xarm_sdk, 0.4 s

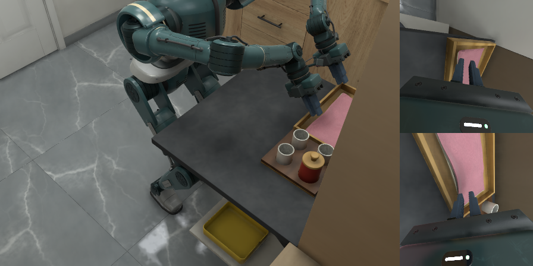R 516 81 62, 64 0 -77, 77 0 64, 13. L 499 269 69, 65 0 -76, 76 1 65, 13. Base. Camera 889 -865 1001, -46 49 -74, 73 68 0
right.set_servo_cartesian([515.8, 80.9, 62.4, 140.5, 0.2, 90.1])
right.set_gripper_position(101)
left.set_servo_cartesian([499.2, 269.0, 68.9, 139.6, 0.3, 90.4])
left.set_gripper_position(102)
base.move(0.0, 0.0, 0.0)

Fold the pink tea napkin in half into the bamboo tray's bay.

right.set_servo_cartesian([525.8, 122.4, 55.2, 152.2, 0.6, 90.1])
left.set_servo_cartesian([442.0, 296.6, 128.3, 146.6, 0.4, 90.4])
base.move(0.1, 0.0, 0.0)
